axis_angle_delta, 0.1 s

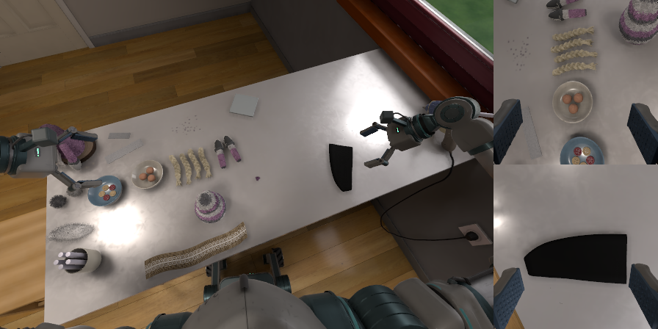R 469 -398 131, 11 50 -86, 97 -22 0, 96. L 450 305 261, 26 -54 -80, -96 -11 -24, 96. Base. Camera 191 -8 706, 43 -5 -90, -12 -99 0

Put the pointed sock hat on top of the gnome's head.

right position: 0.0 0.0 -0.2
left position: 0.0 0.0 0.0; rotation: -0.99 0.09 0.07 0.1
base: 0.0 0.0 0.0
